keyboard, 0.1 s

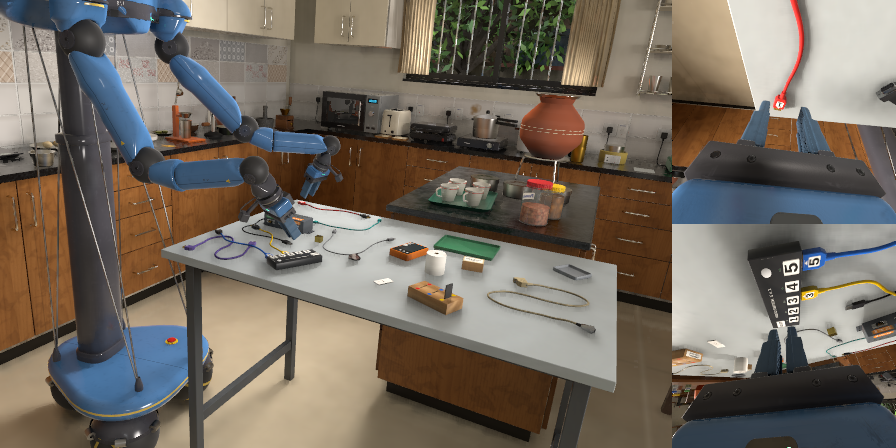R -91 461 1366, 45 83 33, -59 0 81, 12. L -80 501 1990, -35 90 24, -57 0 -82, 40. Base. Camera 556, 2 30 95, 100 -6 0

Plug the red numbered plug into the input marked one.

L> a4 f8 w4 e2 x5
